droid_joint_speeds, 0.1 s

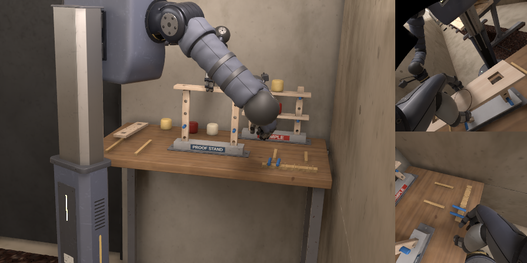R joints 6 51 -27 118 31 -73 119, 471 -262 132, 26 59 -76, 40 -79 -47, 10, tips 15 29 124, 15 65 125, 7 43 74, -10 40 66, -22 39 59. L joints 76 4 -74 52 106 -103 -103, 522 -12 264, -1 -1 -100, 90 44 -1, 52, tips 15 -14 124, 23 -81 125, 6 -81 125, -10 -43 56, -22 -42 51. Torso joints 827. Base. Camera -997 -1102 585, 77 58 -26, 61 -79 3

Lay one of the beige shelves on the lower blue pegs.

[0.00, 0.00, 0.00, 0.00, 0.00, 0.00, 0.00, 0.90, 0.000, 0.000, 0.000, 0.000, 0.000, 0.000, 0.000, 0.000, 0.000, 0.000, 0.000, 0.000, 0.000, 0.000, 0.000, -0.05, -0.01, -0.01, -0.03, -0.04, 0.03, -0.05, 0.61, 0.000, 0.000, 0.000, 0.000, 0.000, 0.000, 0.000, 0.000, 0.000, 0.000, 0.000, 0.000, 0.000, 0.000, 0.000, 0.000, 0.000, 0.000, 0.00]
